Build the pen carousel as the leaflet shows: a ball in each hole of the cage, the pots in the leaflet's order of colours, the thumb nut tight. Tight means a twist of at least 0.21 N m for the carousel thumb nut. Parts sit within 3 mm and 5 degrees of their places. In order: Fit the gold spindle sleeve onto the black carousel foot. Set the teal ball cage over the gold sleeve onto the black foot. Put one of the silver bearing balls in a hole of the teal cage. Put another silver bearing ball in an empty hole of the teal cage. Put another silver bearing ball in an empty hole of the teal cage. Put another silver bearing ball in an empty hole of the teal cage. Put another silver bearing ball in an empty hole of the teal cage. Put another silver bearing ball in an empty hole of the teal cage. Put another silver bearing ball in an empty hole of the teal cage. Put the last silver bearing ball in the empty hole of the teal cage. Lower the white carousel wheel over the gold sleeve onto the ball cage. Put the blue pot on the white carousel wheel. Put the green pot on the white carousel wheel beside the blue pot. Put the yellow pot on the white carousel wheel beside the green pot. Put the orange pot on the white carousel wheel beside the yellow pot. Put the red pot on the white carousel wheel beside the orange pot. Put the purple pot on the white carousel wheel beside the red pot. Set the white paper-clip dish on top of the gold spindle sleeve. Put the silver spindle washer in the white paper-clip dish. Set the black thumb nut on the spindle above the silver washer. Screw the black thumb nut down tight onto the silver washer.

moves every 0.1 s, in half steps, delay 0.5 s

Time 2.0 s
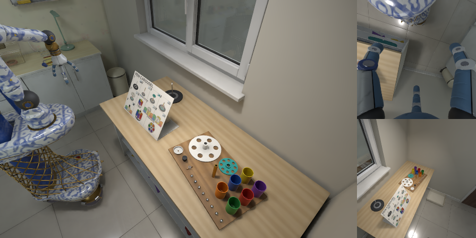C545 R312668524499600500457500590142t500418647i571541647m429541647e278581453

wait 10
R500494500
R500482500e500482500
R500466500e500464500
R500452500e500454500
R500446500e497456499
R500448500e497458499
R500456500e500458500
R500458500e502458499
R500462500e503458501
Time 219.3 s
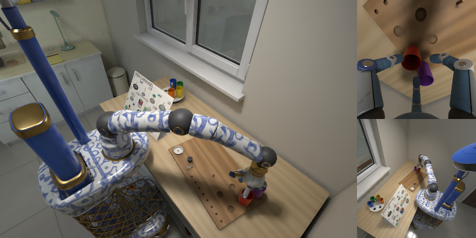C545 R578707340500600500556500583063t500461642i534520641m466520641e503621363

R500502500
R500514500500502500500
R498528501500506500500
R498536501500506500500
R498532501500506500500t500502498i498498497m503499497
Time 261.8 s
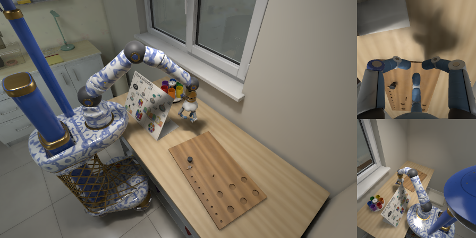C545 R517704447498600499600502499025t500479632i518510632m482510632e454592442

R495522389500526500500e506520441
R492526388500528500500
R491528391499528498500
R490534400499528498500
R491540412499526498500
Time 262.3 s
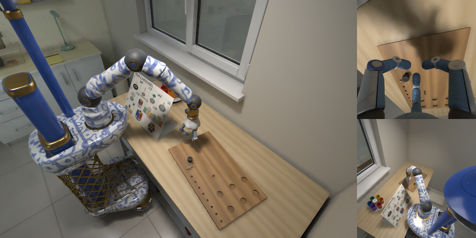C545 R518710417499600500597501475025t500479632i518510632m482510632e456596428

R494540440499518498500
R497534467499508498500
R499518487
hold
R500498500500500500500
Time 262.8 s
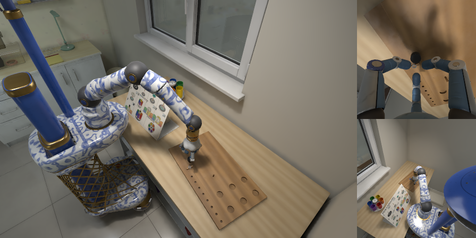C545 R515717389499600500587501451025t500479632i518510632m482510632e458604414

hold
hold
R500514504
R499530509
R499534507
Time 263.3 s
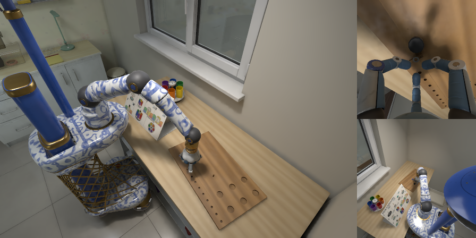C545 R515723383500600500584500446025t500479632i518510632m482510632e459607411

R497530503t500503500i498499500m502499500
R498520501t500505500i496498500m504498500
hold
R500502500t500504500i496498500m504498500
Rt500503500i497498501m504498500
Rt500504500i497498501m504498500
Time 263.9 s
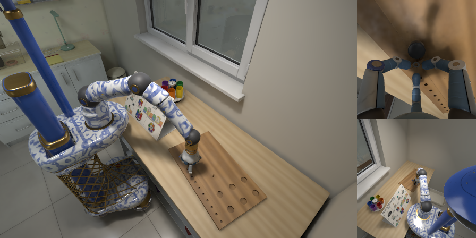C545 R514729384500600500584500446025t500479632i518510632m482510632e461611411

Rt500504500i497498501m504498500
Rt500504500i496498501m500499500
R498502501t500499500i500500501m501499499
Rt500501498i498499498m503498497
Rt500502498i496498497m506497496
